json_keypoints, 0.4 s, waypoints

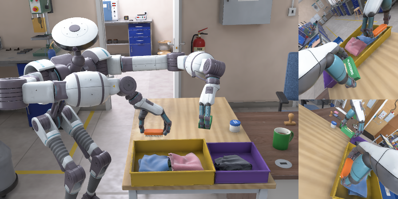R 735 -23 130, -2 3 -100, 82 57 0, 85, tips 21 5 154, 30 111 155, 6 111 155. L 887 177 149, 0 0 -100, -42 91 0, 90, tips 21 0 154, 30 -110 155, 6 -110 155. Base. Camera 1523 -931 757, -62 69 -37, 75 66 -3
{"right": {"points": [737.3, -26.3, 250.1, 692.1, -53.1, 130.0, 778.7, 6.8, 130.2], "thumb": [21.2, 5.3, 153.6], "index": [29.7, 110.6, 154.6], "middle": [5.9, 111.3, 154.6]}, "left": {"points": [887.4, 176.5, 268.9, 864.6, 227.0, 149.2, 910.4, 127.3, 148.7], "thumb": [21.2, 0.0, 154.0], "index": [29.6, -109.8, 154.5], "middle": [5.9, -110.4, 154.5]}, "base": [0.0, 0.0, 0.000]}

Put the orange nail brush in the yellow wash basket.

{"right": {"points": [756.5, -44.9, 230.7, 719.7, -70.7, 110.5, 788.5, -11.5, 111.0], "thumb": [21.4, 18.8, 154.0], "index": [29.6, 103.0, 155.5], "middle": [6.0, 105.9, 154.4]}, "left": {"points": [892.5, 155.5, 271.3, 870.3, 197.4, 151.3, 914.5, 113.8, 151.2], "thumb": [22.2, -12.0, 155.0], "index": [29.6, -103.4, 154.7], "middle": [5.9, -106.7, 153.6]}, "base": [0.0, -0.2, 0.000]}
